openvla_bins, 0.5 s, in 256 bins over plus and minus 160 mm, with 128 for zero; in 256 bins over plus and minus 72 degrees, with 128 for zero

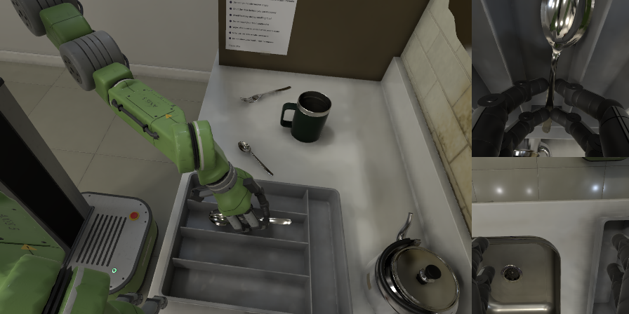R -135 266 390, -4 62 78, 12 -78 62, 126, tips 18 -74 147, 18 74 147, -18 74 147, -18 -74 147. L 47 132 650, 46 59 66, 11 -78 62, 4, tips 18 10 147, 18 -10 147, -18 -8 146, -18 7 146. Camera 646, 4 -62 -78

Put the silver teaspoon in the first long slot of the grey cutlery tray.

128 128 128 128 128 128 255 128 128 128 128 128 128 128 128 128 128 128 128 129 109 113 129 129 130 46 128 136 128 128 121 127 128 120 128 128 136 128
